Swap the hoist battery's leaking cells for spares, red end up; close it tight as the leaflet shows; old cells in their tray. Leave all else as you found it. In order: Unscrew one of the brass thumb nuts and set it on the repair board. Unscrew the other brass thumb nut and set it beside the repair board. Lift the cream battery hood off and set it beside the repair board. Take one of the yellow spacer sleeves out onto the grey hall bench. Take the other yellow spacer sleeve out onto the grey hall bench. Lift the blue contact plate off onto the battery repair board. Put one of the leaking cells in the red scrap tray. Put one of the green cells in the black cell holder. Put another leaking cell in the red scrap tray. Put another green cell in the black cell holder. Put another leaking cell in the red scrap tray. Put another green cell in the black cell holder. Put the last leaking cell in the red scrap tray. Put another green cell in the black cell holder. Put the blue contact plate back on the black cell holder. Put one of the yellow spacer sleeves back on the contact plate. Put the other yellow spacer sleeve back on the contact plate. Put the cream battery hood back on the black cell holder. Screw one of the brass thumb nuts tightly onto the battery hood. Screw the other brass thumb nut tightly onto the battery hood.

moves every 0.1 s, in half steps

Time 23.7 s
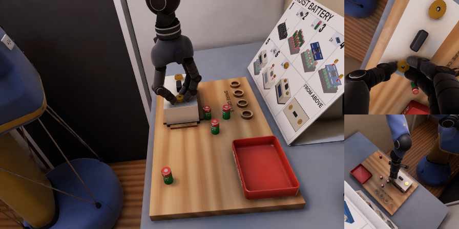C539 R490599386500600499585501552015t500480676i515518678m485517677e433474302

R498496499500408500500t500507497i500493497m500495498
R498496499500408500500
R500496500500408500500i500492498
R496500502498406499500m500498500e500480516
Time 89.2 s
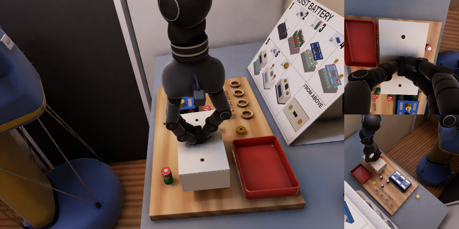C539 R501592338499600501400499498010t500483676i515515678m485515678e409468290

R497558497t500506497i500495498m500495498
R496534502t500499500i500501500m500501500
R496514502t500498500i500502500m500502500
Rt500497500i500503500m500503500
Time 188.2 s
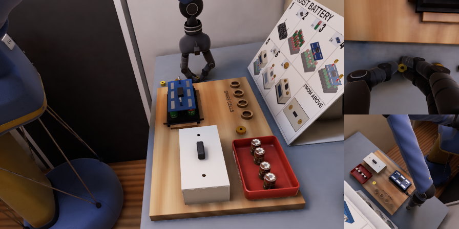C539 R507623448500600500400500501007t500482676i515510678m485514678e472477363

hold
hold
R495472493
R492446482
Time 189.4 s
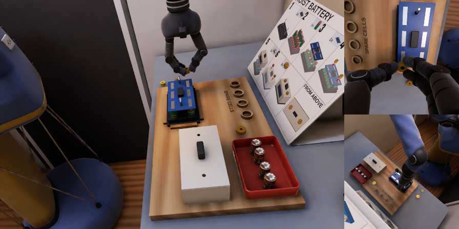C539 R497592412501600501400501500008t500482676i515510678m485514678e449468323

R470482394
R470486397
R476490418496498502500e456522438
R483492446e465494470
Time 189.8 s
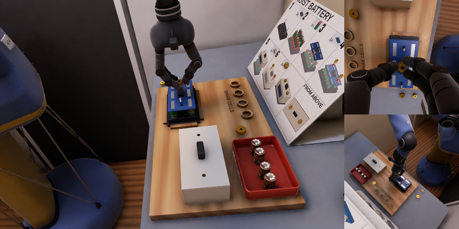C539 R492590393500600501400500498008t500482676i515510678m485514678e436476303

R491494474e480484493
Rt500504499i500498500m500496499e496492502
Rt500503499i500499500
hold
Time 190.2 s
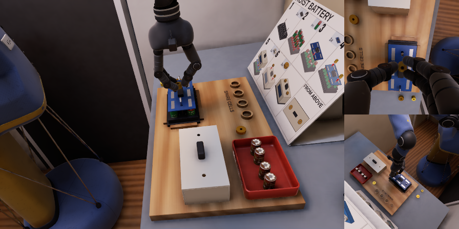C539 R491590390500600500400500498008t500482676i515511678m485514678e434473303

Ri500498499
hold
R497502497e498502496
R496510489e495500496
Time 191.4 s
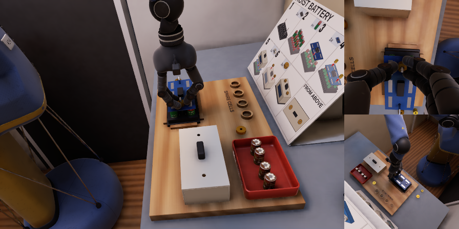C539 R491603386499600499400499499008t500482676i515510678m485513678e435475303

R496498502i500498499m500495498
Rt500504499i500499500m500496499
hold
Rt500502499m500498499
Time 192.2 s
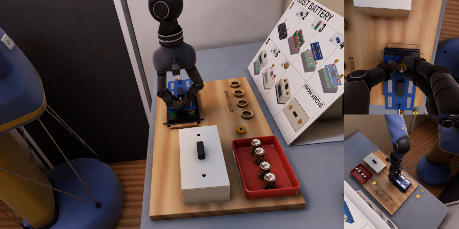C539 R491603386499600500400499499012t500480676i515512678m485515678e435475303

Rt500493500i500511500m500507500
Rt500493500
Rt500494500
Rt500496500m500502500
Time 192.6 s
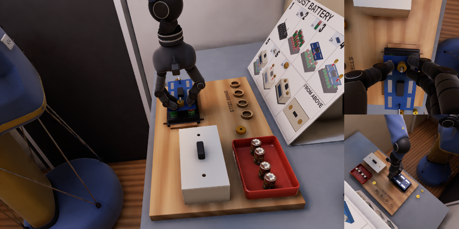C539 R491603386499600500400499499027t500472676i515522678m485521678e435475303

Rt500499500
R497482500
R496458505t500504499i500497499m500498499
R489446531500502500500t500507499i500496499m500496499
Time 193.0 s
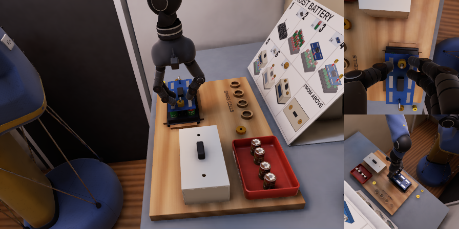C539 R491598387500600500400500500026t500473676i515521678m485521678e434473303

R477452570500508500500t500503500i500501500m500501500
R467468602500512500500i500501500m500501500
R462486618500512500500t500500501i500503501m500503501
R463502619502512501500
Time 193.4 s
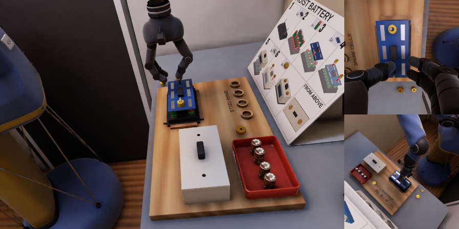C539 R484593409500600499400500508024t500476676i515522678m485522678e439463317

R462516618502512501500
R462534610503512500500
R465554605503512500500
R469566597504512501500
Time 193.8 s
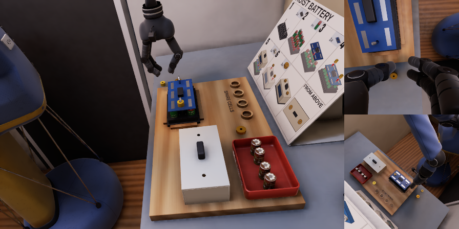C539 R477602433500600498401500517024t500476677i515522678m485522678e451458341

R469572590504510501500e564532588
R474560573504508501500e557544565
R478544555503506500500e551554536
R488524532e536548507
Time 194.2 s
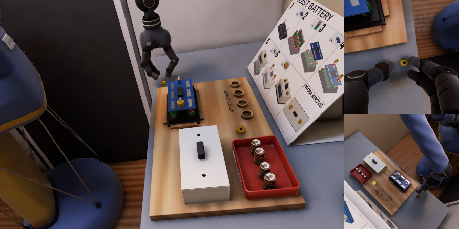C539 R473614447500600498403500522024t500476677i515522678m485522678e463464358

R494510513503502500500
hold
hold
R497510500
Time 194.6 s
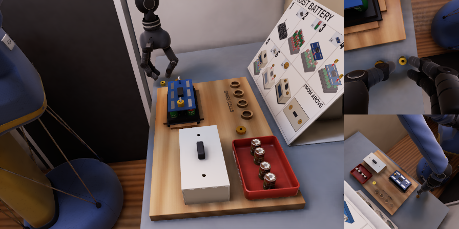C539 R473615448500600499403500523024t500476677i515522678m485522678e465467358

R497522500501498498500
R497528500
R499526502
R497522500
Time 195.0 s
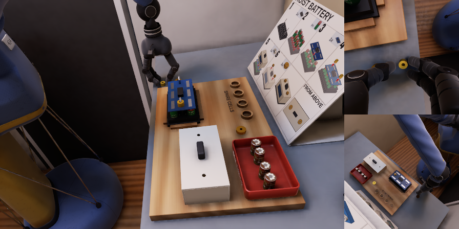C539 R473621448500600500402500522024t500476677i515522678m485522678e468470360

R497518500
R497508500
hold
hold
Rt500504500i500496500m500496500
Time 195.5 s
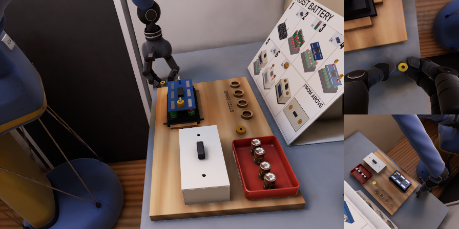C539 R473623448500600500402500522024t500476677i515522678m485522678e469472361

Rt500505500i500495500m500495500
Rt500505500i500495500m500495500
Rt500505500i500495500m500495500
Rt500505500i500495500m500495500
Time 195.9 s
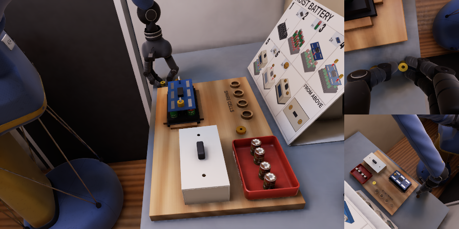C539 R473623448500600500402500522013t500482677i515517678m485517678e469472361

Rt500505500i500495500m500495500
Rt500501500i500495500m500494500
Rt500502499i500498499m500498499
Rt500506497i500497498m500497498
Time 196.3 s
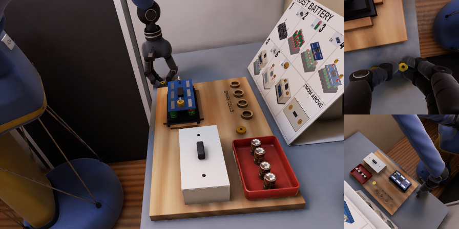C539 R473623448500600500402500522009t500483677i515514679m485514679e469472361

Rt500508497i500497498m500496498
Rm500496498
Ri500496499m500495498
hold
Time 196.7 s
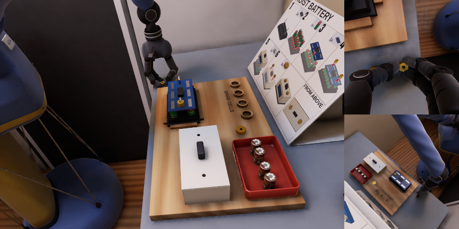C539 R473623448500600500402500522007t500485676i515515678m485514678e469472361

Ri500495498
hold
R497494500
R501474496
R507450485500496500500
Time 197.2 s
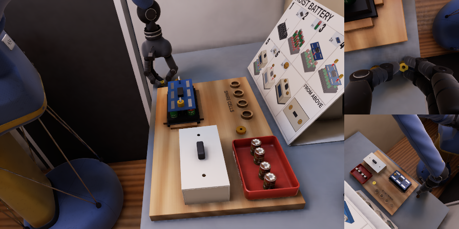C539 R473621448500600500402500522007t500485676i515514678m485514678e468471360

R523432462500490500500
R536426441500486500500e460486415
R542426433500484500500e457492412
R543424432499484502500e455490421
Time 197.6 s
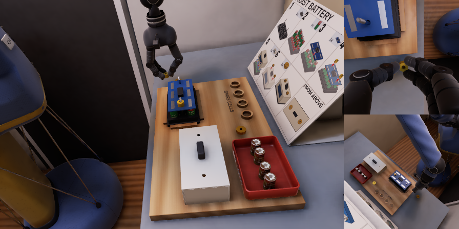C539 R480606436500600501401500513007t500485676i515514678m485514678e459466342

R542424433497482500500e454488431
R541430438497484497500
R535444448498488499500
R521462463497490500500
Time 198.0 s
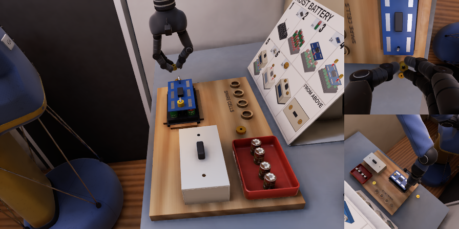C539 R489592423500600502400500501007t500485676i515514678m485514678e449464328

R511480481
hold
hold
hold
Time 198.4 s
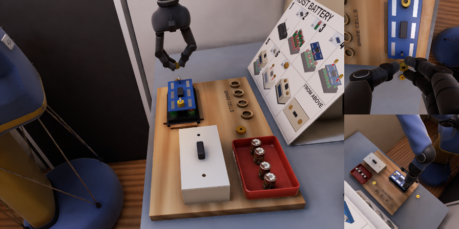C539 R491590420499600500400499499007t500485676i515514678m485514678e447463327

R498504493498500499500
R501514487
R502518483498500499500
R500518484
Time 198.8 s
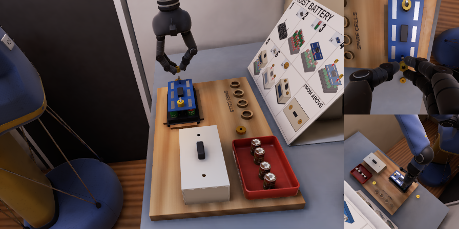C539 R491593418500600500400500499007t500485676i515514678m485514678e448465326

R499526492
R498536499
R497538500
R497532500
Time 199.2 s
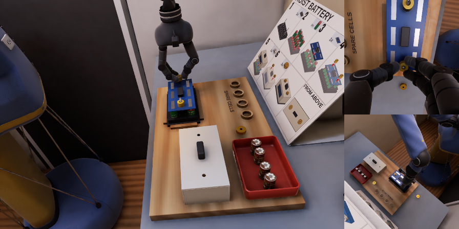C539 R492601416500600499400500499007t500485676i515514678m485514678e451468327

R497518500
hold
hold
Rt500504499i500497499m500496499
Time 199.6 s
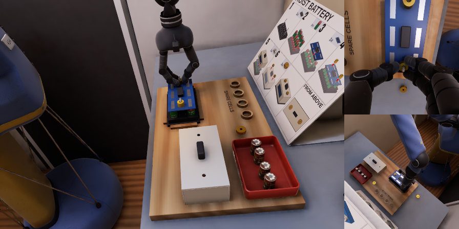C539 R491603416500600499400500499007t500485676i515514678m485514678e451469327

Rt500501500i500499500m500499500
Rt500499500i500501500m500501500
Rt500498500i500502500m500502500
Rt500497500i500503500m500504500
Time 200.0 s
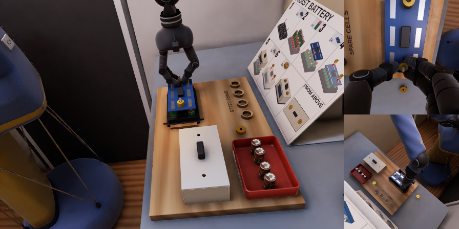C539 R491603416500600499400500499009t500484677i515516678m485515678e451469327

Rt500495500i500504500m500505500
Rt500492500i500508500m500508500
Rt500491500i500506500m500508500
Rt500493500
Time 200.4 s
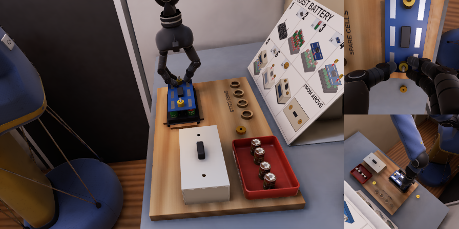C539 R492603416500600499400500499023t500477677i515522678m485522678e451469327

Rm500504500
R497494500t500499500i500503500m500505500
R497474497i500504500
R498452490t500501500i500502500m500501500
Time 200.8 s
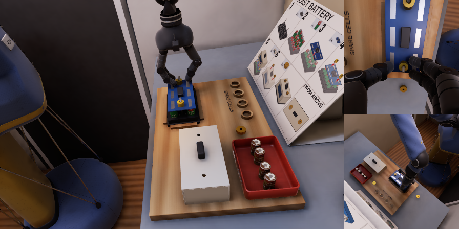C539 R492601416500600499400500499031t500473677i515525678m485527678e450468326

R501446459m500498500e468504451
R509454423i500499500m500497500
R512474394
R515490386
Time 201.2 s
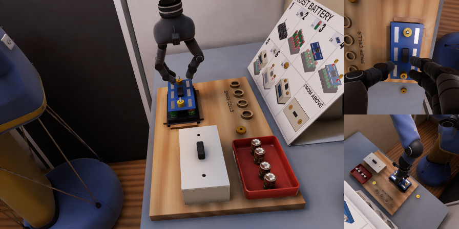C539 R493592401500600500400500499029t500474677i515525678m485525678e441471311

R513496387
R512496389
R510496397
R512498404
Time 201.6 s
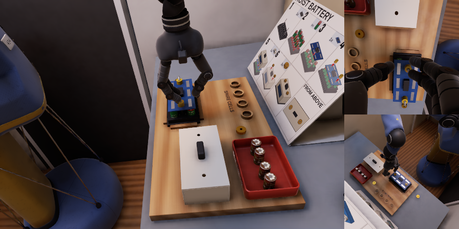C539 R496592377500600501400500498029t500474677i515525678m485525678e430483293

R512498407e457502468
R512498404e443442496
R510494400e437412512
R508492399e445440502
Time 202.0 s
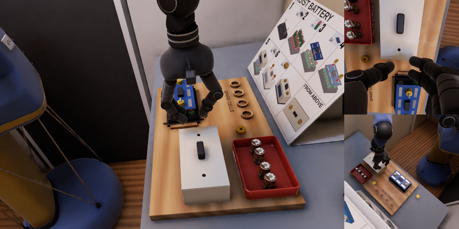C539 R499593356499600500400499498029t500474677i515525678m485525678e418475290

R511494399e458480487
R510498418
R505498446
R503496476
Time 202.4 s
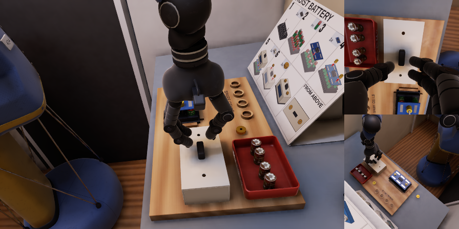C539 R501592338500600501400500499029t500474677i515525678m485525678e410472287

hold
R496496502
hold
R497500500
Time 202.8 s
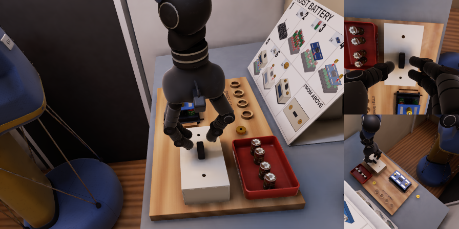C539 R501592337500600500400500499029t500474677i515525678m485525678e409471287

R497510500
R496522499
R496526499
R496526502
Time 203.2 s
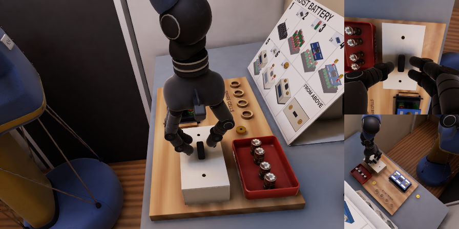C539 R501597337500600500400500499029t500474677i515525678m485525678e410474286

R497522503
R497518500
R497508500
hold
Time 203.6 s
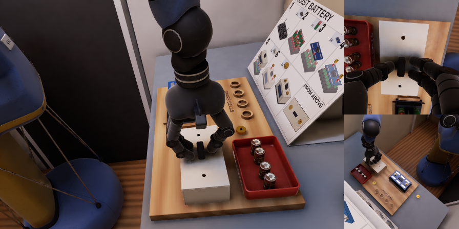C539 R501601337500600500400500499029t500474677i515525678m485525678e412476285

hold
Rt500504500i500496500m500496500
Rt500505500i500495500
Rt500505500m500496500
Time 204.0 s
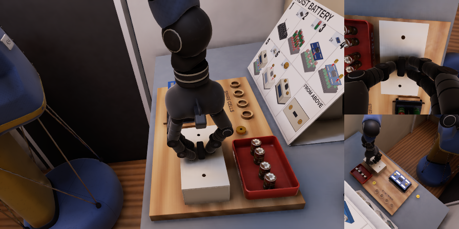C539 R501601337500600500400500499021t500478677i515521678m485522678e412476285

Rt500505500i500495500m500496500
Rt500505500i500495500m500496500
Rt500505500i500495500m500496500
Rt500499500i500495500m500496500
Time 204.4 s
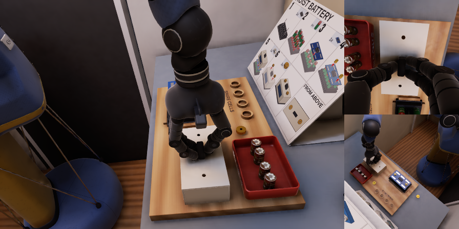C539 R501601337500600500400500499014t500481677i515517679m485517678e412476285

Ri500500499m500496500
Rt500502499i500499499m500499500
Rt500513496i500493497m500495498
Rt500521492i500486495m500489495
Rt500525488i500481492m500483492
hold
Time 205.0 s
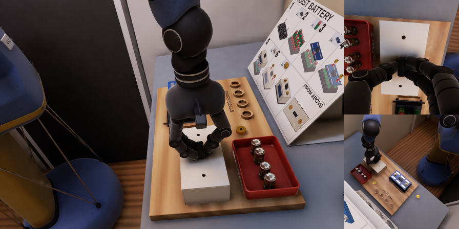C539 R501601337500600500400500499010t500484676i515516678m485516678e412476285

Rt500523489m500483493
hold
hold
R496474502
R496448507
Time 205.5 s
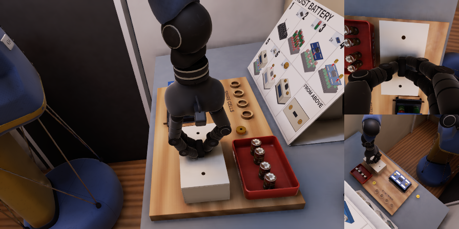C539 R501598337500600500400500499010t500484676i515516678m485516678e411475286

R493428526
R488422550
R485432572
R483446586500500503500e517452547
